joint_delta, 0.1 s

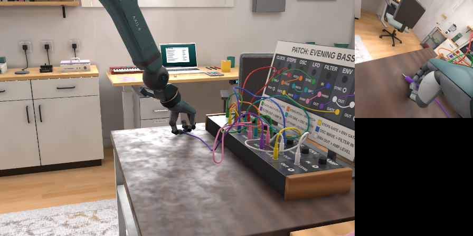R joints 1 62 91 -10 4, 686 9 815, 0 4 -100, 100 -6 0, 0, tips 18 37 105, 19 55 106, 6 44 69. Torso joints 705. Camera -11 -821 1188, 61 75 -28, 77 -63 -1

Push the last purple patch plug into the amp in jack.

R500495504499497501t501512493i503487492m500500497
